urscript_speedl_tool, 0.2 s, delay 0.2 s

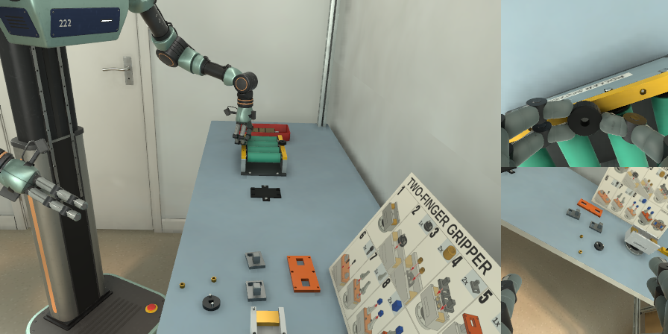R -333 403 688, 83 56 7, 35 -41 -84, 126, tips 0 -75 146, 12 74 147, -12 74 147. L -7 531 1421, 0 100 0, 38 0 92, 21, tips 0 21 129, 12 -18 130, -12 -15 130. Base. Camera 1406, 1 41 91, 100 -3 0

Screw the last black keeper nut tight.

speedl(in_tool([0.000, 0.000, 0.000, 0.00, 0.00, 0.00]), a=5) # right
rq_move(0) # right
set_thumb([0.000, 0.000, 0.000]) # right
set_index([0.000, 0.000, 0.000]) # right
set_middle([0.000, 0.000, 0.000]) # right
speedl(in_tool([0.000, -0.002, 0.000, -0.03, -0.01, 2.08]), a=5) # left
rq_move(243) # left
set_thumb([0.000, 0.000, 0.000]) # left
set_index([0.000, 0.000, 0.000]) # left
set_middle([0.000, 0.000, 0.000]) # left
set_base([0.000, 0.000, 0.00])
